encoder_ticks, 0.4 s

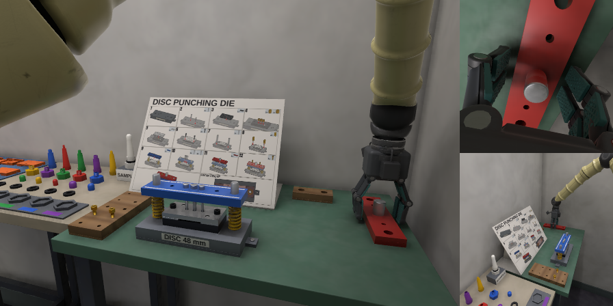R joints 144 37 -23 90 -19 -43 -18, 646 -715 823, 0 0 -100, -16 -99 -1, 74. Torso joints 523. Base. Camera 21 -428 1114, 97 8 -24, 8 -100 0
3692,2471,1790,3075,1830,1558,1848,74,523,0,0,2048

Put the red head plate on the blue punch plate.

3685,2474,1792,3076,1830,1566,1848,74,523,0,0,2048
